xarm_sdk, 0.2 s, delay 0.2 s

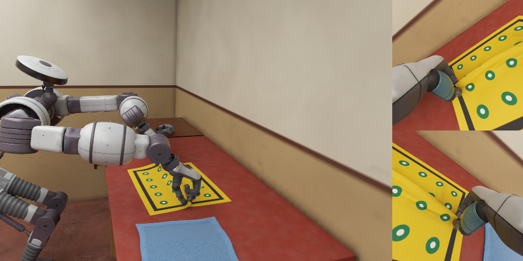R 828 -641 818, 0 0 -100, 98 18 0, 0, tips 23 46 150, 25 72 151, 9 54 84. L 745 -288 841, 0 -1 -100, -98 -18 1, 0, tips 22 -50 152, 25 -69 154, 9 -56 79. Base. Camera 655 -1689 1379, 18 95 -26, 98 -18 4
right.set_servo_cartesian([828.0, -641.4, 817.8, -179.8, 0.2, 100.2])
right.set_gripper_position(0)
right.move_thumb(22.7, 45.5, 150.0)
right.move_index(24.6, 71.8, 151.4)
right.move_middle(8.6, 53.8, 84.4)
left.set_servo_cartesian([744.9, -288.3, 840.8, 179.6, -0.6, -79.5])
left.set_gripper_position(0)
left.move_thumb(22.0, -49.8, 151.9)
left.move_index(24.6, -69.2, 153.9)
left.move_middle(8.9, -55.6, 78.6)
base.move(0.0, 0.0, 0.0)

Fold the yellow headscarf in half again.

right.set_servo_cartesian([831.6, -641.6, 816.4, -179.7, 0.3, 100.2])
right.set_gripper_position(96)
right.move_thumb(21.8, 34.5, 152.9)
right.move_index(22.7, 81.9, 155.1)
right.move_middle(8.6, 54.2, 91.5)
left.set_servo_cartesian([745.1, -288.5, 840.4, 179.6, -0.6, -79.5])
left.move_thumb(22.8, -57.9, 149.3)
left.move_index(26.4, -60.5, 151.1)
left.move_middle(8.9, -55.6, 78.5)
